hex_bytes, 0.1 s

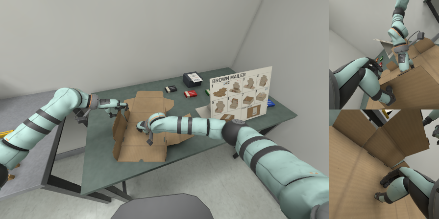R -110 575 353, 1 99 13, -87 -6 50, 24, tips 13 21 105, 18 58 105, 3 58 106. L -203 434 369, 29 95 12, -88 32 -36, 28, tips 13 -11 91, 13 -67 92, 5 -36 62. Base. Head -5 42. Camera 592, 1 74 67, 100 -1 0

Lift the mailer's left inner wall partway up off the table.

7FD7FD7FF800800800ADC8008008008008008008008008007C58917E6800800800A6C800800800800800800800800800800800800800800
